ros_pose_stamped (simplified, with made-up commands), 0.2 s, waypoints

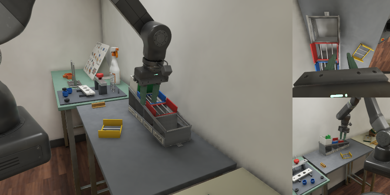R 509 -129 129, 3 16 -99, -98 20 0, 36. Base. Camera 44 -622 381, 64 69 -34, 74 -67 1
pose: {position: {x: 0.5091, y: -0.1294, z: 0.1294}, orientation: {x: -0.631, y: 0.772, z: 0.052, w: 0.062}}
gripper: {position: 0.0356}
base: {forward: 0.0000, left: 0.0000, turn_left: 0.000}

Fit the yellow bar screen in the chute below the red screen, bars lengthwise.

pose: {position: {x: 0.4802, y: -0.1166, z: 0.1294}, orientation: {x: -0.725, y: 0.686, z: 0.044, w: 0.042}}
base: {forward: -0.0004, left: -0.0002, turn_left: 0.000}
